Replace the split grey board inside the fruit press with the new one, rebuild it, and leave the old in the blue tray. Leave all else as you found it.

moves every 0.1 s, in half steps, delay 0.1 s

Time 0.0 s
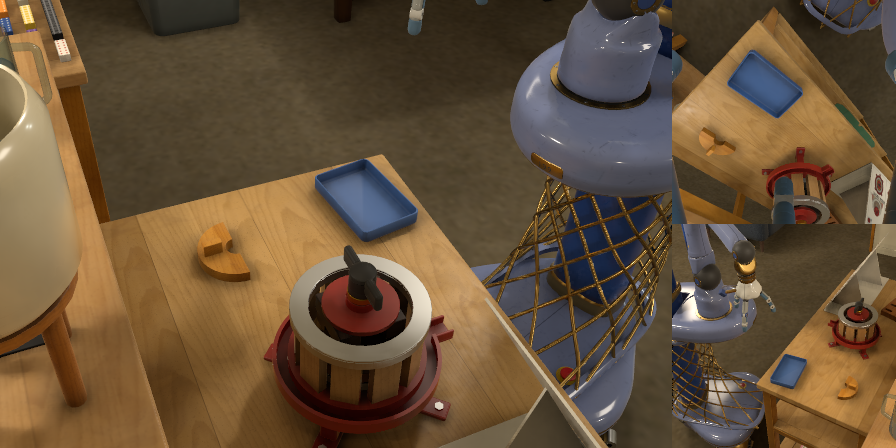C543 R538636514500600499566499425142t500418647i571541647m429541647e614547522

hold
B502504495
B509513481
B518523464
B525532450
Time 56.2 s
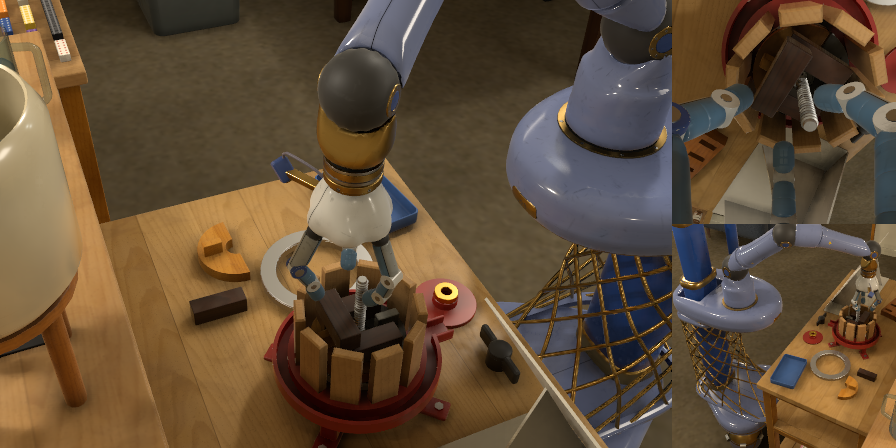C543 R509665398499600500591500540050t500467647i528516647m471516646e547578466

hold
hold
R502516504
R503532505
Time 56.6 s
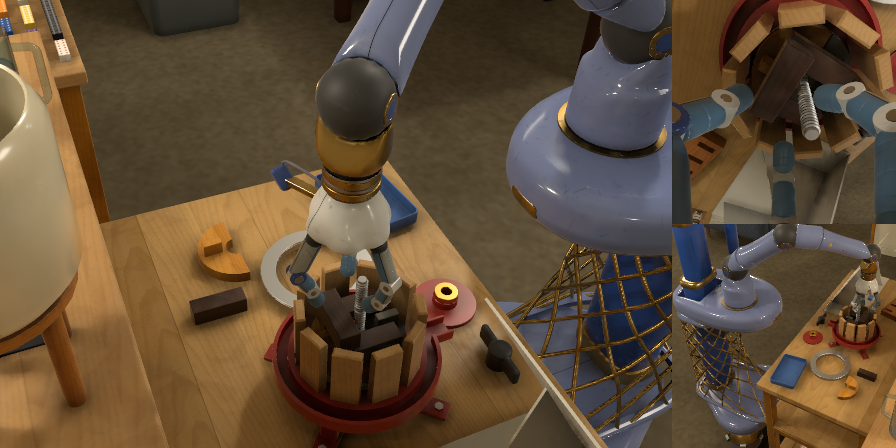C543 R509666398500600500592500540050t500467647i528516647m471516646e546579466

R501540502
R500542500
R500532500
R501522502
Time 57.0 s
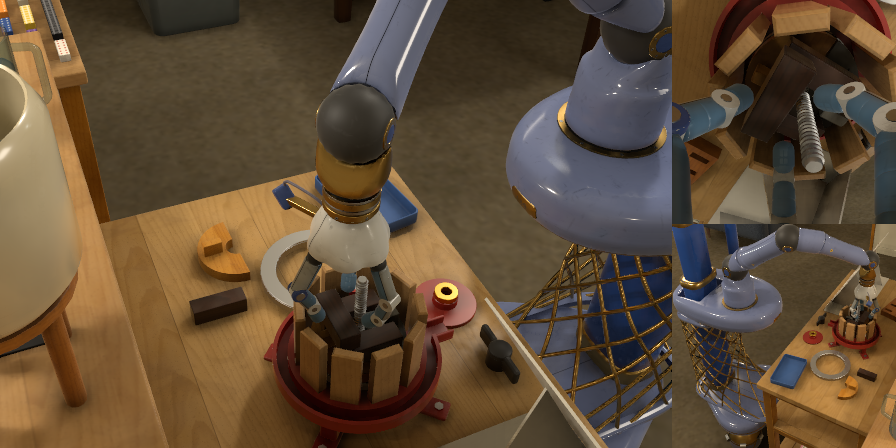C543 R509675399500600500592500540050t500467647i528516647m471516646e545581465

hold
R500502500
R500500500
hold
Rt500507500i494496500m505497501
hold
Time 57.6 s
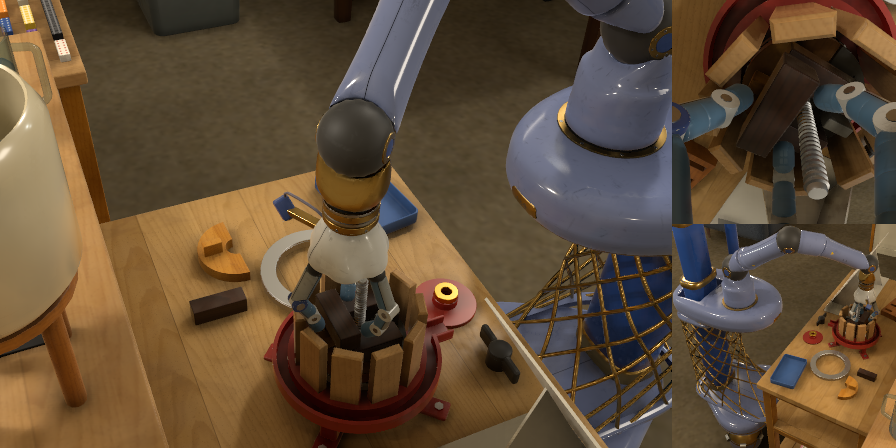C543 R509678399500600500592500540050t500467647i528516647m471516646e544582465

Ri493496500m506497501
Rm506497500
Rt500501499i495498499
Rt500502499i494496499m506496499
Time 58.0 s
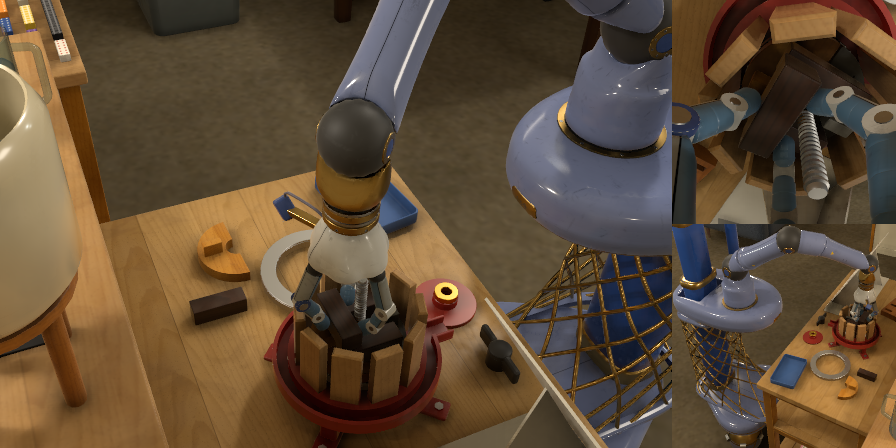C543 R509678399500600500592500540037t500473647i522513647m477513647e544582465

Rt500503498i494496498m506496497
Rt500504498i496495498m506495497
Rt500505498i499496498m504496497
Rt500506498i501497499m501497499
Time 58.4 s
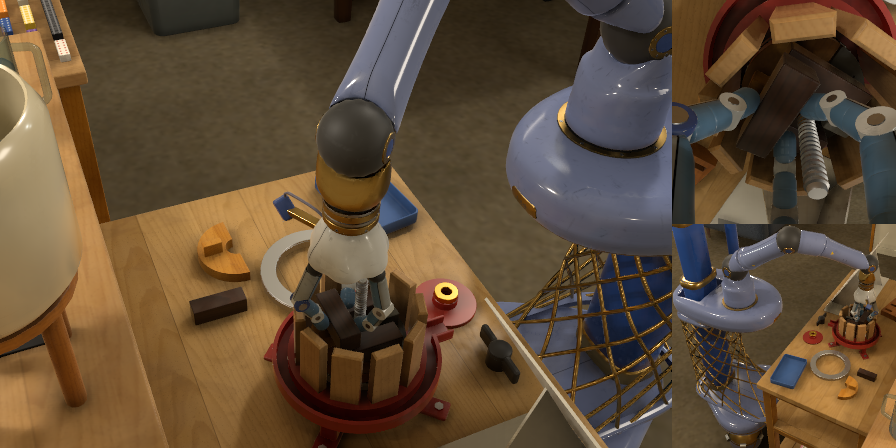C543 R509678399500600500592500540030t500472646i517511646m483511646e544582465

Rt500508498i504498500m497498500
hold
hold
R500482500
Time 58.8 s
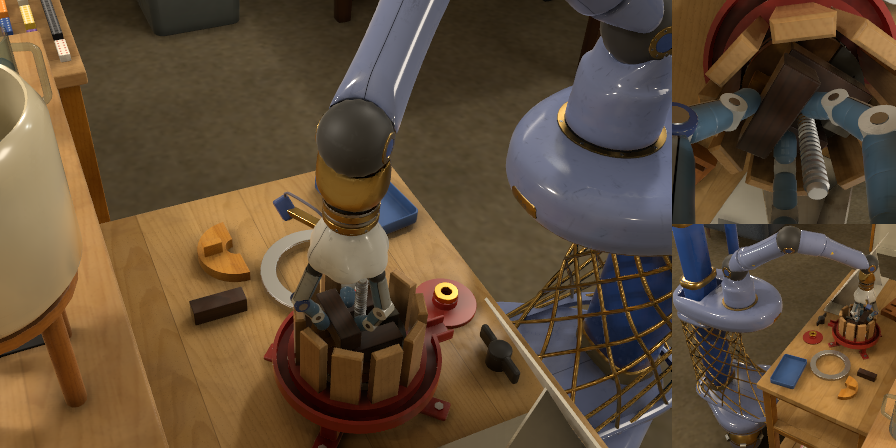C543 R509678399500600500592500540031t500473646i519511646m482511646e544582465

R500458500
R501428502
R500404504
R508396516502504499500
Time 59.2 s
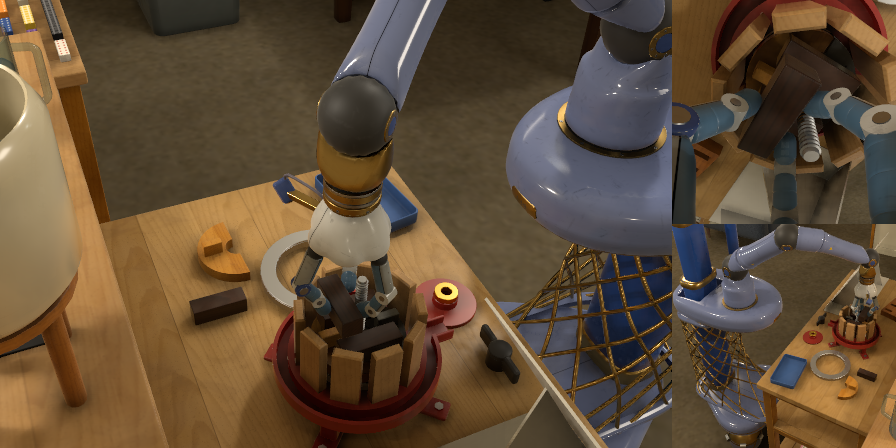C543 R509669399500600500592500540032t500474646i520512646m481512646e546579466

R518408534502512499500
R532456565500530500500
R546508591499552498500
R551536602501568497500
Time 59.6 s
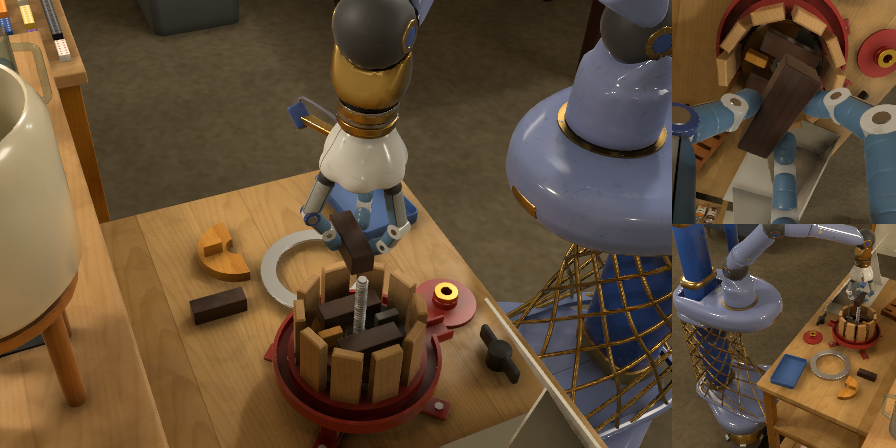C543 R513652407499600500596501529032t500474646i520512646m481512646e555567474

R552544604501576497500
R551546602501578497500
R551548602502580499500
R548556595502580499500
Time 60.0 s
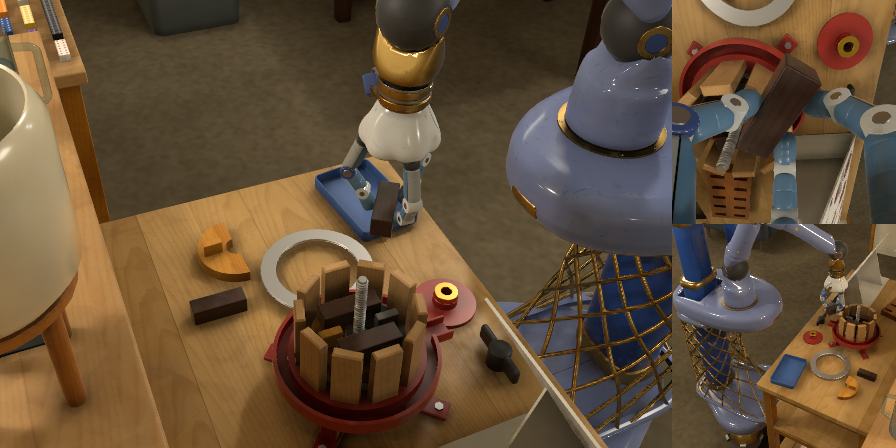C543 R524661430500600500597500474032t500474646i520512646m481512646e569556483

R545568589499580498500
R538582577499576498500
R531594563502570499500
R524604542502552499500
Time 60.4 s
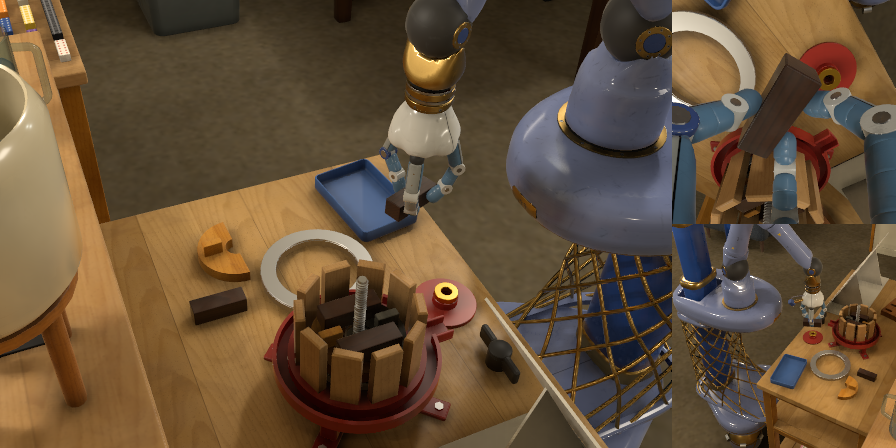C543 R533676449500600499564499423032t500474646i520512646m481512646e575554486

R516604526502532499500
R508586512500516500500
R503564505
R501532502
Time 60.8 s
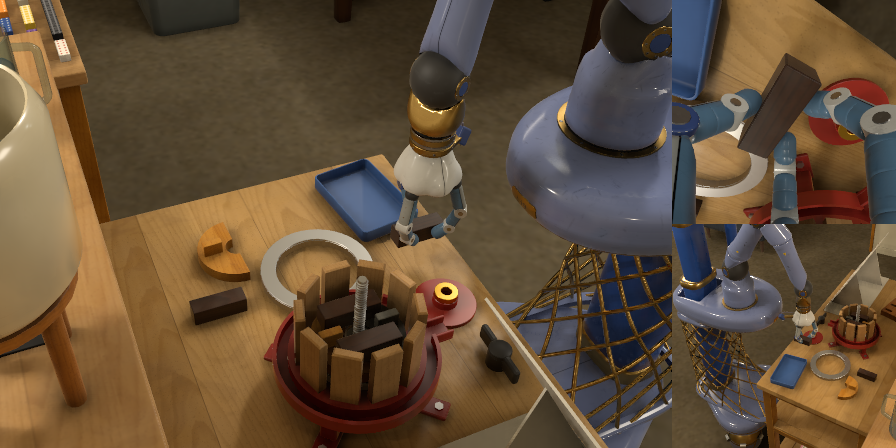C543 R537696456501600500540500409032t500474646i520512646m481512646e561562480

R500508500
hold
hold
hold
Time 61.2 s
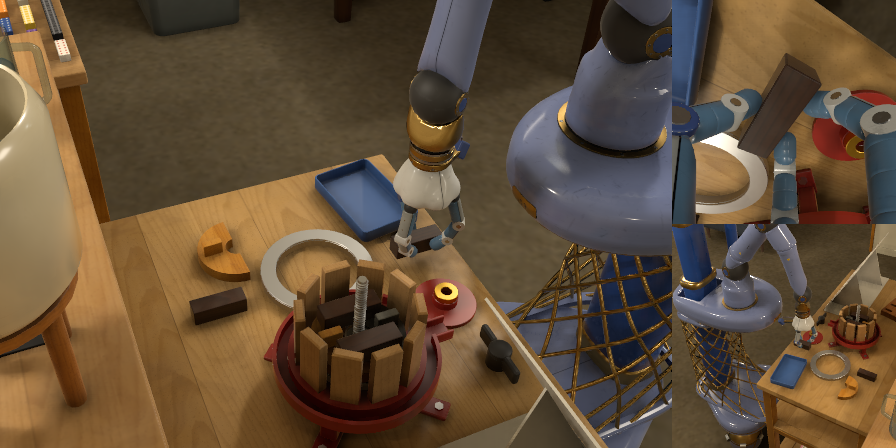C543 R537702456500600500540500408032t500474646i520512646m481512646e558564477

hold
R500514500
R500530500
R499530498
R500522500
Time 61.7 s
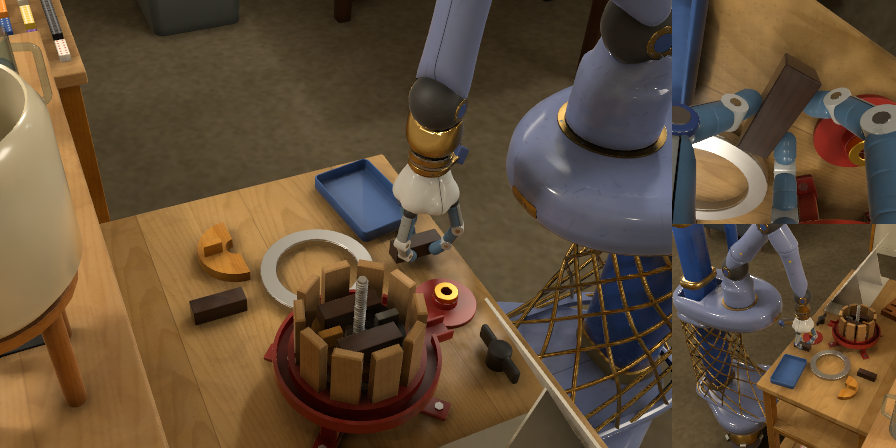C543 R537706456500600500540500408032t500474646i520512646m481512646e556566475

hold
R500502500
hold
hold
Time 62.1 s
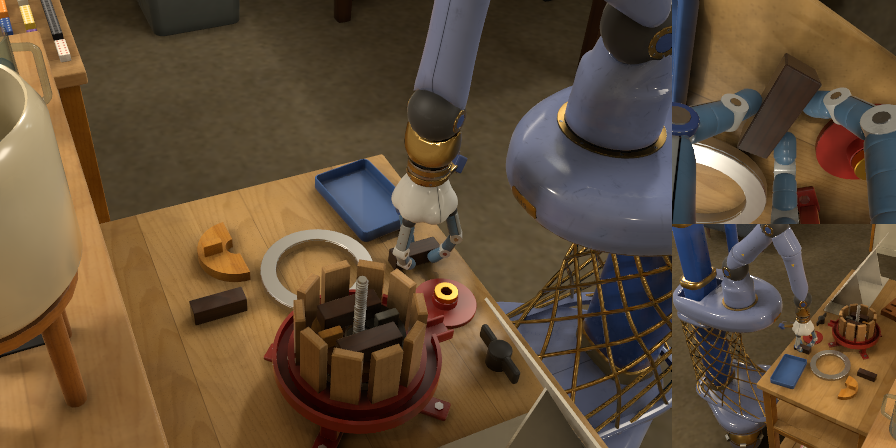C543 R537709456500600500540500408032t500474646i520512646m481512646e554569473

Rt500499500i500500501m499500501
Rt500499500i500500501m499500500
Ri501500500
Ri501500499m499500499
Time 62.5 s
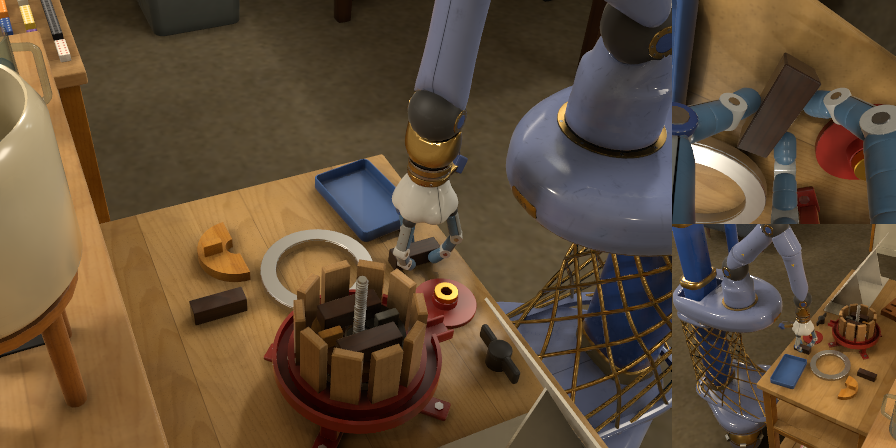C543 R537709456500600500540500408034t500472647i520512647m481512646e554568473

Rt500499500i502501499m498501500
Rt500498500i503501500m497501500
Rt500494500i507503500m494503500
Ri507504501m493504501
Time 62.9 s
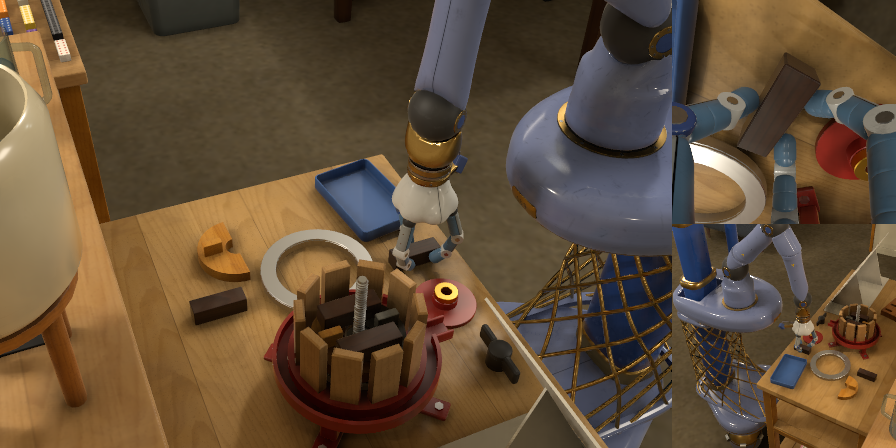C543 R537709456500600500540500408037t500471647i522513646m479513646e554568473

Rt500497500i505503500
R500494500m496502501
R500474500
R500448500
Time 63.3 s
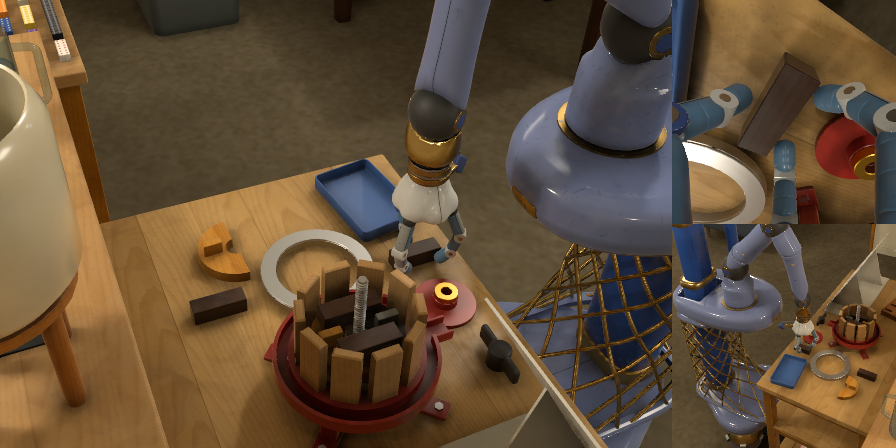C543 R537708456500600500540500408050t500466647i528516647m472517647e554568473

R500418500i501500500
R500396500
R500384500502500499500
R498382501
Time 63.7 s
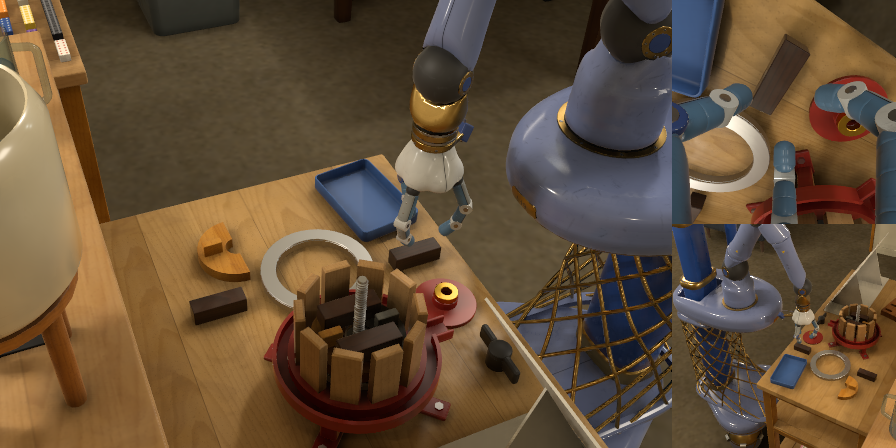C543 R537691456499600500540500408051t500466647i529517646m471517647e567558483

R498382501
R500382500
R499382498
R498380496
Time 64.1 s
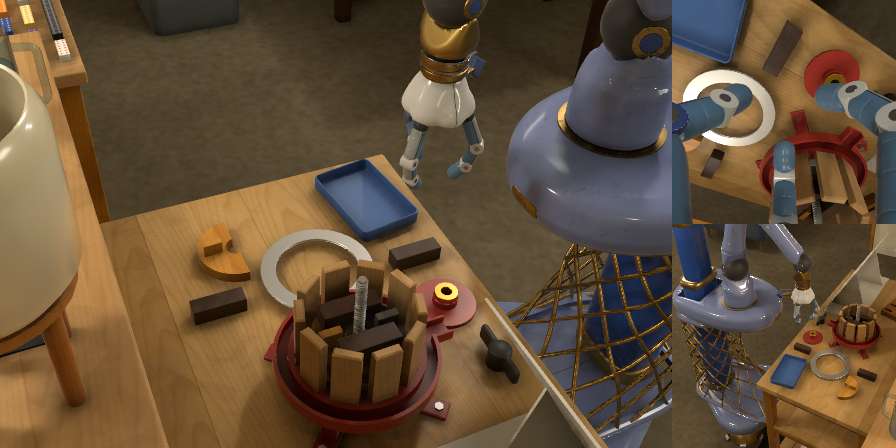C543 R537665456499600500540501408051t500466647i529517646m471517647e590549487

R501384493
R507390481
R517414450
R526448422
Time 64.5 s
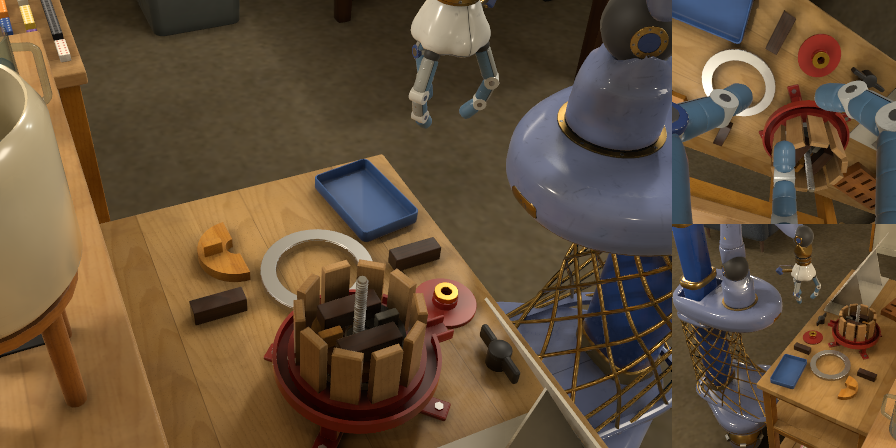C543 R538639454499600500540500408051t500466647i529517646m471517647e607547485

R525476425
R520492442
R510500469
R503500488
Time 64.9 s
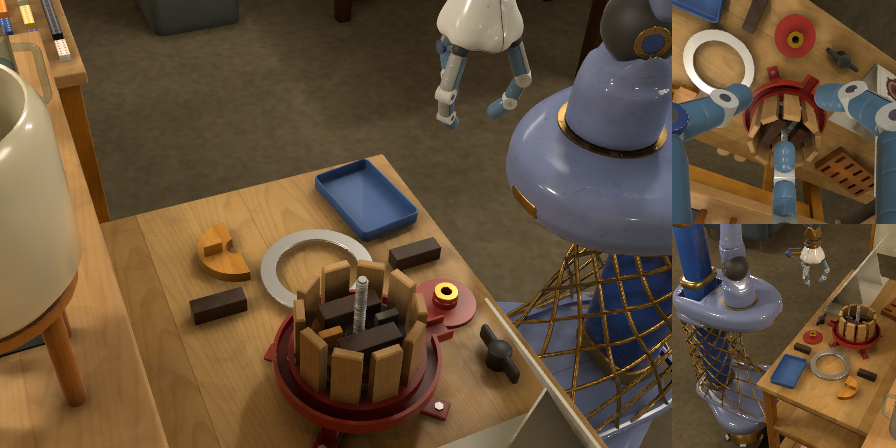C543 R543632439500600501540501408051t500466647i529517646m471517647e607547484

hold
hold
hold
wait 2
R499498503
